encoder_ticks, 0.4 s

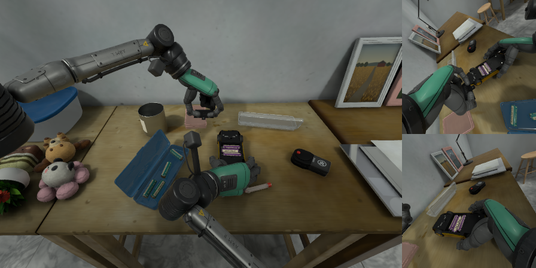R joints 37 0 -53 105 -54 -111 139, 542 -43 36, 84 -2 -54, -2 -100 0, 88, tips 15 -5 124, 21 98 125, 4 98 126, -12 99 122, -28 99 105. L joints 111 23 -92 57 -54 73 121, 636 38 110, -6 -1 -100, -1 100 -1, 10, tips 18 -29 107, 19 -63 108, 6 -45 63, -10 -43 56, -22 -41 51. Torso joints 120. Base. Head 5 25. Camera 224 8 416, 74 7 -67, 8 -100 -2
2465,2042,1441,3240,1429,782,3633,88,15,-5,124,21,98,125,4,98,126,-12,99,122,-28,99,105,3308,2305,1000,2700,1439,2875,3429,10,18,-29,107,19,-63,108,6,-45,63,-10,-43,56,-22,-41,51,120,0,0,2048,2101,2328

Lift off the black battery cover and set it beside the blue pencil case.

2478,2038,1440,3286,1419,759,3583,89,15,-5,124,21,98,125,4,99,125,-12,99,122,-28,99,105,3309,2305,999,2702,1438,2874,3431,0,18,-41,100,20,-50,100,6,-44,63,-10,-44,55,-21,-41,52,120,0,0,2048,2099,2328
